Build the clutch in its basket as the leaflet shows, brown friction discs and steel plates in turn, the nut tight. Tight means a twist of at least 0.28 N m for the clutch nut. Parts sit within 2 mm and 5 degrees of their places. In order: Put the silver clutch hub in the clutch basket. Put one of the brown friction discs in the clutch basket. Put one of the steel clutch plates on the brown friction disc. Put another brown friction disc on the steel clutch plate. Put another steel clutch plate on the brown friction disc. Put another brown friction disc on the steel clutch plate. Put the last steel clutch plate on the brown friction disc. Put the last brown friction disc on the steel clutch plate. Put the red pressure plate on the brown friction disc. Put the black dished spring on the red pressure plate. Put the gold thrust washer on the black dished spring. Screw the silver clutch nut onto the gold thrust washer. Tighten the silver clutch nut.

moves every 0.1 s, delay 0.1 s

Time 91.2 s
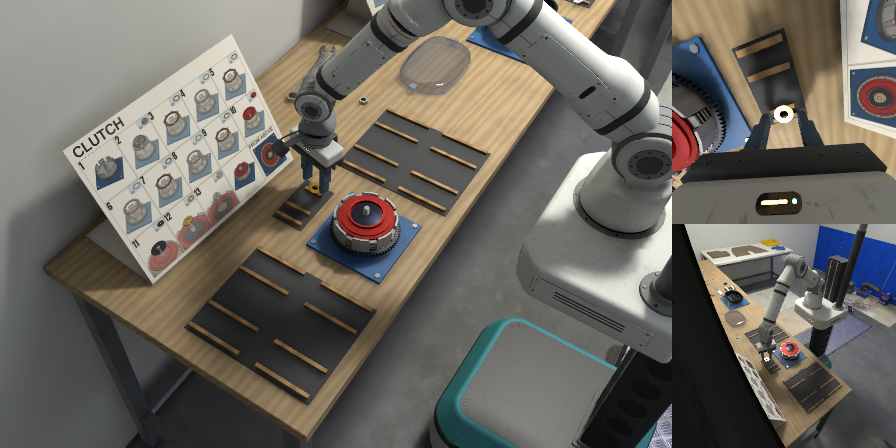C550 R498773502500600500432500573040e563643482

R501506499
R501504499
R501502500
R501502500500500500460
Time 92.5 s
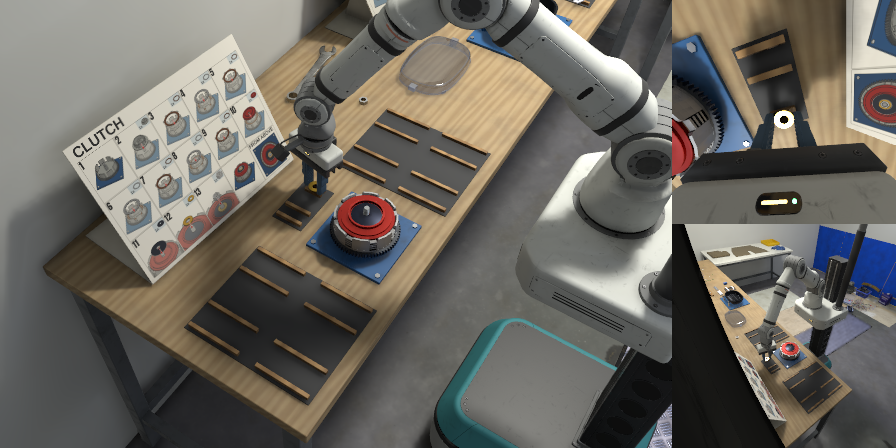C550 R498773502500600500430500571028e563643482

R517465482501485500500
R526469473500483500500
R531477466500482500500
R533483463500483499500
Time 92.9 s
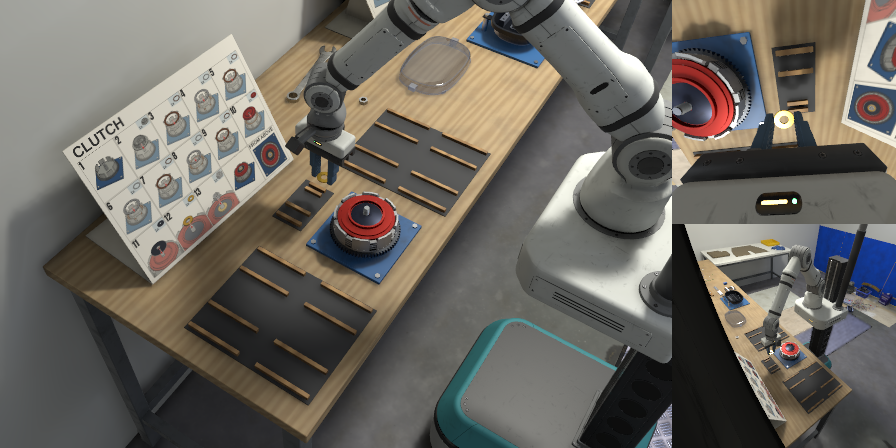C550 R504760495499600500416499555028e571632477

R533488464500483499500
R531491466500484500500
R527494471500487500500
R522495477500490499500
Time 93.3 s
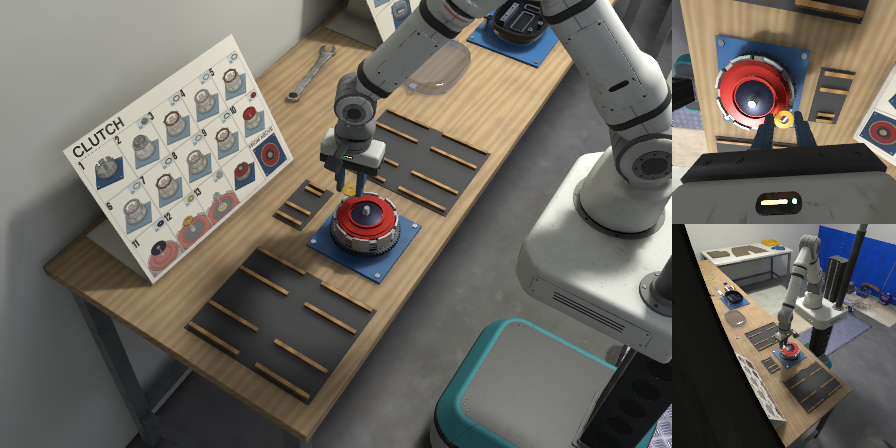C550 R516754480499600501406499533028e581623469

R515497484499493499500
R510498490499495500500
R506499495
hold
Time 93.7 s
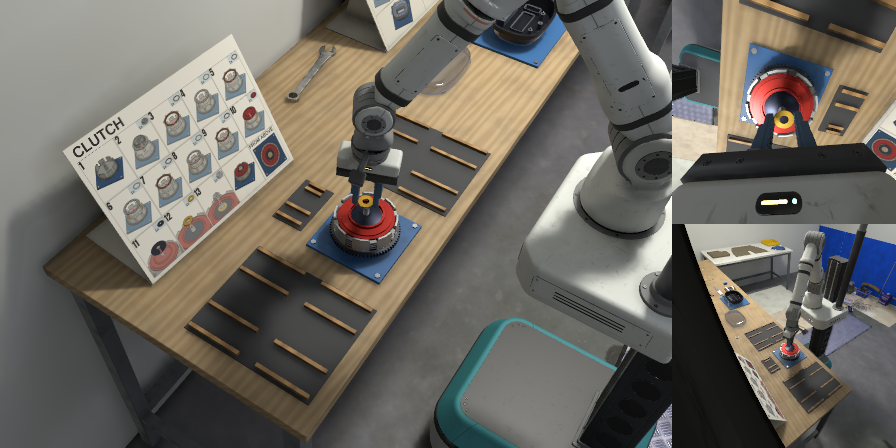C550 R522752472500600500402500522028e585619465

hold
hold
R502503500
R502506500
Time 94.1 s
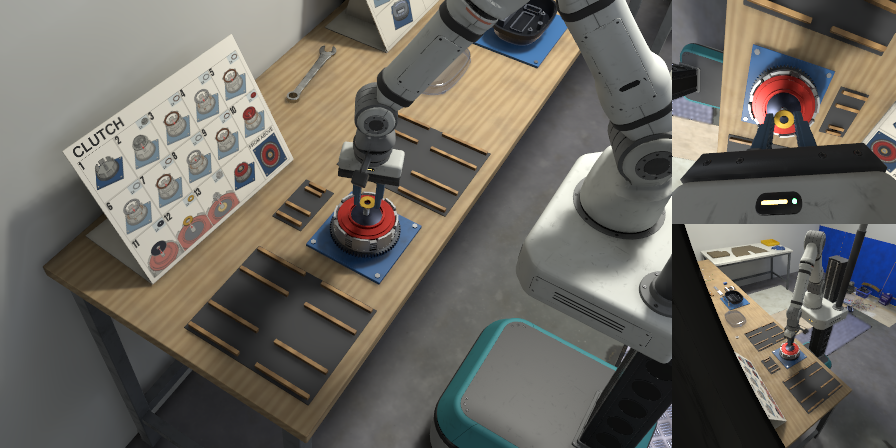C550 R523752472500600500402500521028e585619465

R502507500
R501507500
R502507500
R502507499
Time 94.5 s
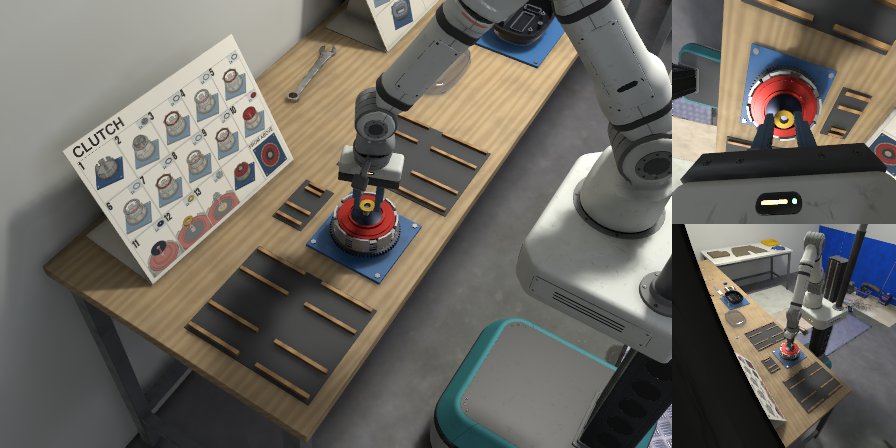C550 R523755472500600500402500521028e584620465

R502507499
R502509500
R502509500
R502507500
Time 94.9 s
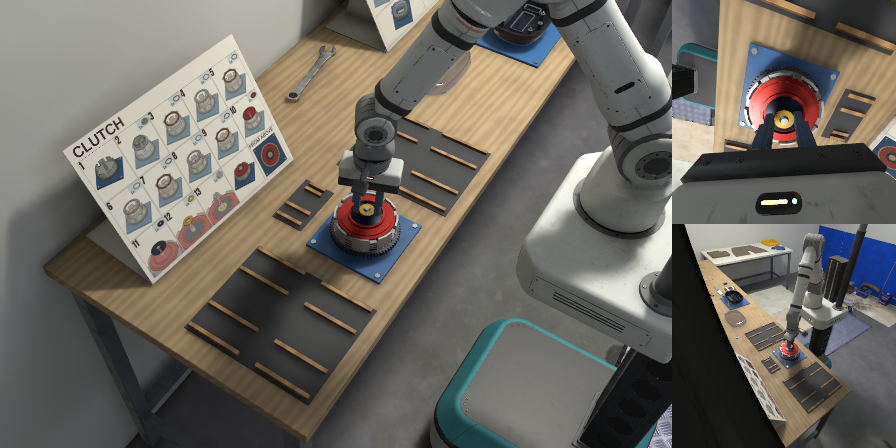C550 R523758472499600500402499521028e582622465

R502505500
R502503500500500500510
hold
R502501500
hold
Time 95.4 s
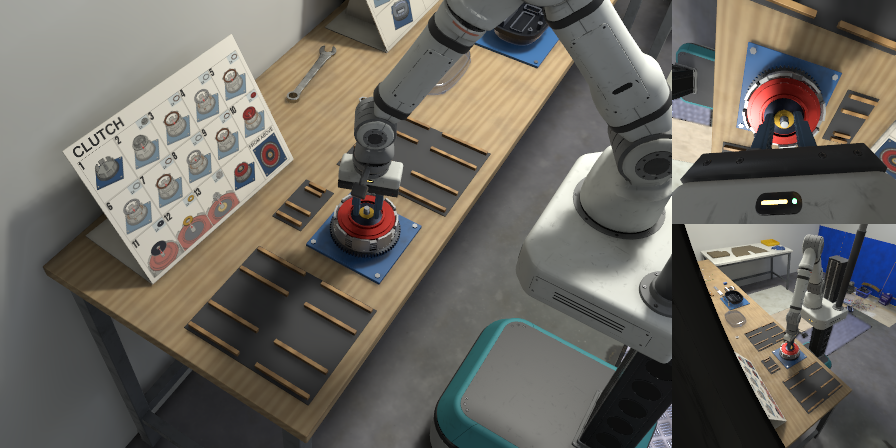C550 R523760472500600500402500521028e580623465

hold
hold
hold
hold
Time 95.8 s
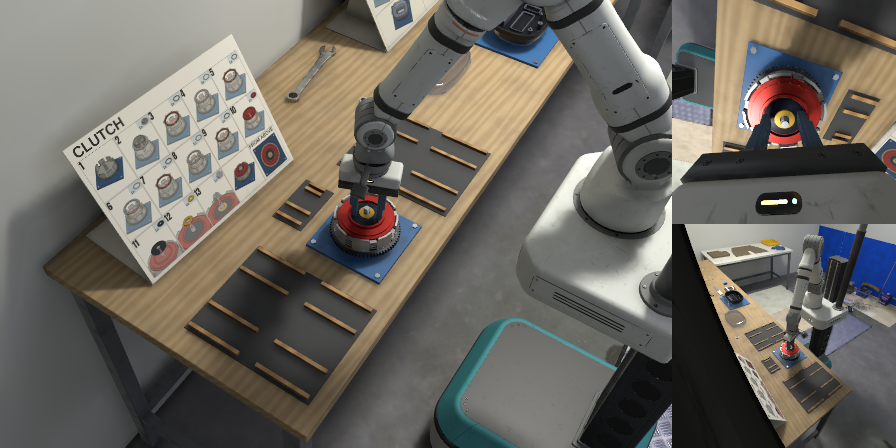C550 R523760472500600500402500521038e580623465

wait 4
R501500499
hold
hold
hold
R502494501501499500500
